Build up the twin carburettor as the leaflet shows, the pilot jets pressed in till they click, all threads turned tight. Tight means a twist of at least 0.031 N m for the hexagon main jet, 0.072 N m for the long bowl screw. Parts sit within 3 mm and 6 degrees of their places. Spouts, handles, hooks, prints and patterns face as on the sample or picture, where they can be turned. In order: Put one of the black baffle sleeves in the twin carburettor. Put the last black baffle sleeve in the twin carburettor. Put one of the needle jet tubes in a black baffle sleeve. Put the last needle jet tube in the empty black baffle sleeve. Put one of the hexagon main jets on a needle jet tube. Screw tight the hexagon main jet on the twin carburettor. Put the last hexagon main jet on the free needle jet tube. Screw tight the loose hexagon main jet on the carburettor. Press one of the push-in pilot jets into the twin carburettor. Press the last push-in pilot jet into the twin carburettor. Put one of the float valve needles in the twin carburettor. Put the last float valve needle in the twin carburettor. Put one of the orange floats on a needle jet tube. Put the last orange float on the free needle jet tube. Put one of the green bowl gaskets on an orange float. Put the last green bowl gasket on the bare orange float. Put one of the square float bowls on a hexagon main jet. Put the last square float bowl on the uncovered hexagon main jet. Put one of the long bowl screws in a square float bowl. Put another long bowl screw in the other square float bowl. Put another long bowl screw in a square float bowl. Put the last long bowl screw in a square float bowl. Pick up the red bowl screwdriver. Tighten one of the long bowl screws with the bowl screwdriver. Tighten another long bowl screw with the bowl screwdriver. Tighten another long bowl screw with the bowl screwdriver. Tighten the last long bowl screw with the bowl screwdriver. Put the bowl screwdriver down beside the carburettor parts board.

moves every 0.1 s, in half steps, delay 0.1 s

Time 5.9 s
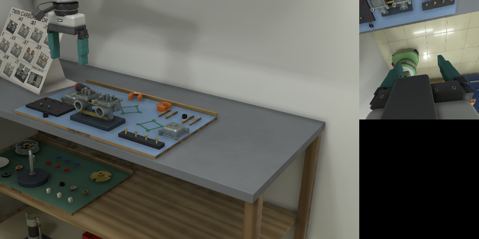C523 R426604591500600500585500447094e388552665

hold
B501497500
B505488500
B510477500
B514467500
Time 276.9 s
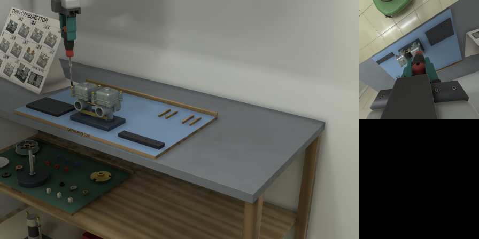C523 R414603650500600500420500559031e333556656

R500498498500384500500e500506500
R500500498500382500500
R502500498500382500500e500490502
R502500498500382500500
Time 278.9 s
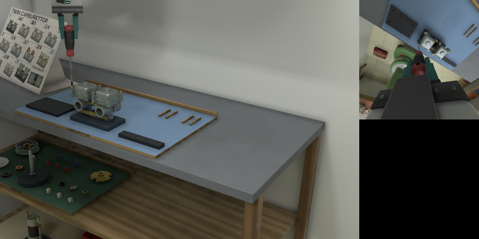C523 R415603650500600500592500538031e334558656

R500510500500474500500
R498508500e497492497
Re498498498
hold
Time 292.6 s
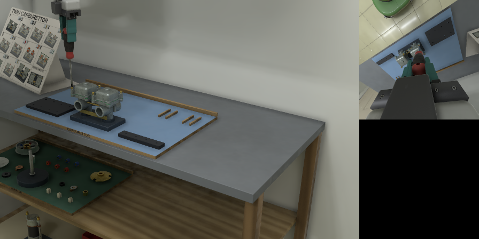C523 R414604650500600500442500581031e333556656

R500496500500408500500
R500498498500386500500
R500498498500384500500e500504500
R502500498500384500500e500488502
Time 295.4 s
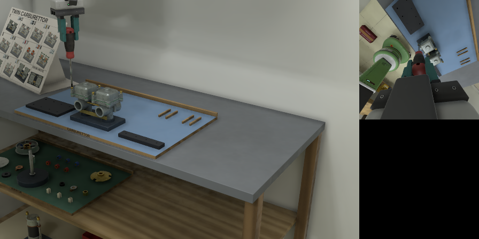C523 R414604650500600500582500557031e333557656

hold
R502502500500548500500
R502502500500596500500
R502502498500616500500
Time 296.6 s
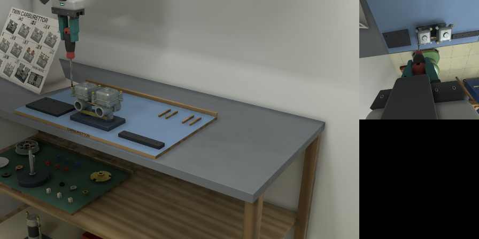C523 R415604650500600500579500439031e333555657

R500502498500602500500
R500502498498616500500
R500502498500618500500
R500502498500620500500e500506500
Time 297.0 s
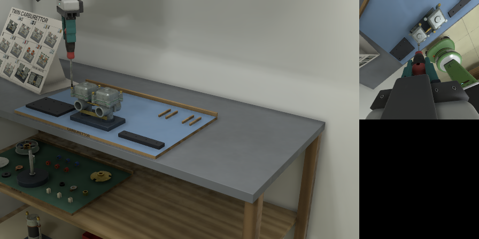C523 R415604650500600500514500401031e333556657

R500502498500620500500
R500502500498620500500
R498502500498614500500
R498502498500586498500
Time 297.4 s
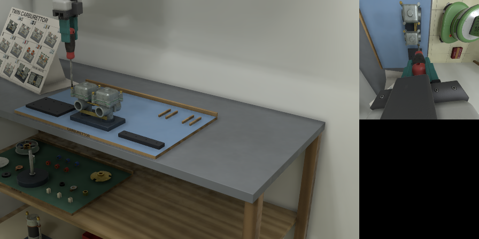C523 R415605650499600500443500418031e333556657

R498502498500558498500
R500502500500544500500e500510498
R500502500498542500500
R500502500498540500500
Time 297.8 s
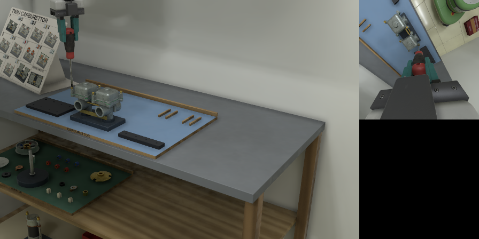C523 R414605650500600500412500452031e333557656

R500502498500544500500
R500502498500572500500
R500502500498602500500
R498502500498616500500e499512496
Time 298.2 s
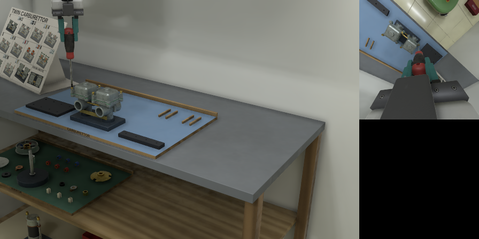C523 R414605650499600500400499501031e333556656

R498502500498618500500
R500502500498618500500
R500500500498610500500
R500496500500572500500
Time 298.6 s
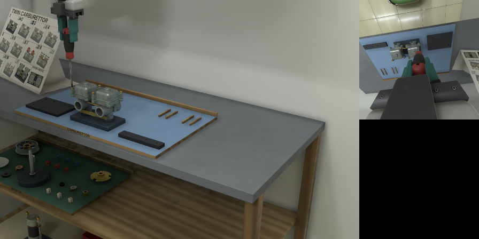C523 R414605650500600500426499568031e333556656

R500490500500522500500e500512500
R500490500500458500500e500500502
R500496498500408500500e500492502
R500498498500386500500
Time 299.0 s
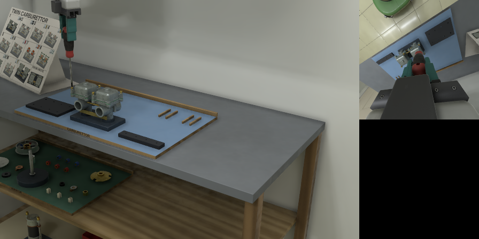C523 R414603650500600500426500567031e333556656

R500500498500384500500
R500500498500384500500
R502498498500382500500e500490502
R502498498502382500500
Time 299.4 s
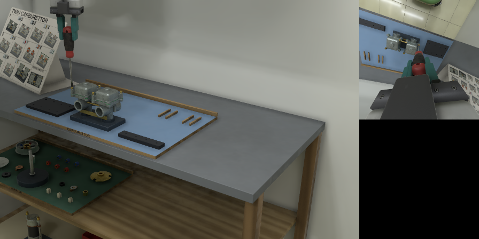C523 R414603650500600500401500489031e333557656

R502500500502382500500
R502500500500382500500e502508500
R502498500500382500500
R502498500500382500500e502492502
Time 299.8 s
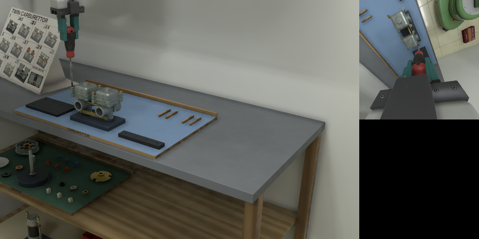C523 R415603650500600500453500412031e334557656

R502500500500382500500e502490502
R500500500500382500500
R500500500500384500500e498504500
R500498502500384500500
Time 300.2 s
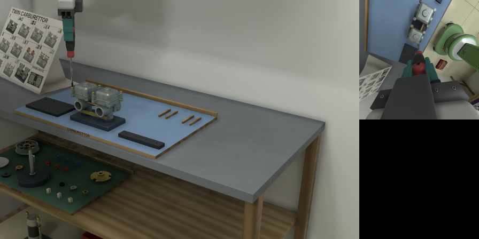C523 R415604650500600500535500406031e334557657

R500498502500382500500e500494500
R500498500500382500500e498490500
R500500500500382500500
R498500502500382500500
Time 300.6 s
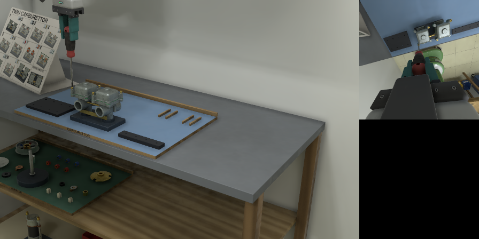C523 R415603650500600500590500456031e334556656

R498500502500382500500e498506498
R500498500500382500500e498486502
R500498500500390500500
R498504500500430500500
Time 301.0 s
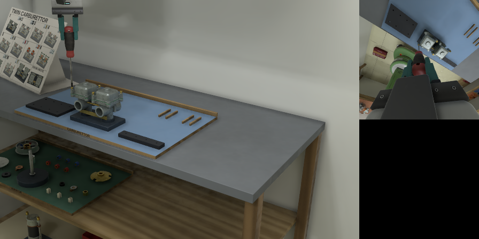C523 R415603650500600500588500547031e333556656

R498510500
R500508500500496500500
hold
R500502498500500500500
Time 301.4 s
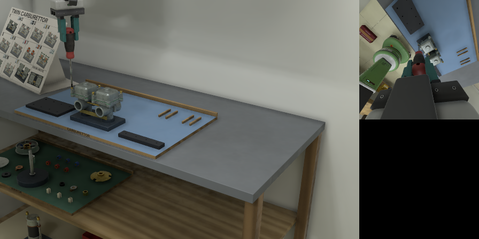C523 R415605650500600500582500557031e333557656

hold
hold
R500502500500548500500
R502502500500596500500
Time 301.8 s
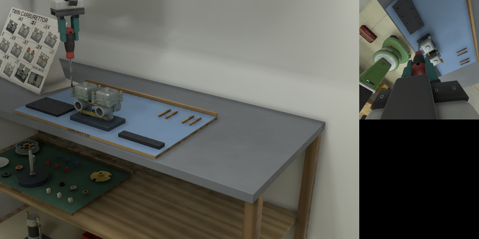C523 R415605650500600500588500547031e333557656

R502502500500616500500
R502502498500618500500
R502502498500620500500
R500502498500620500500
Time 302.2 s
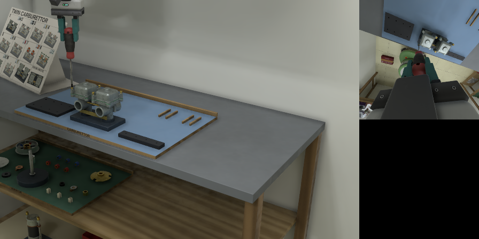C523 R415605650500600500597500476031e333556657

R500502498500620500500e500510498
R500502498500620500500
R500502498500620500500
R500502498498620500500
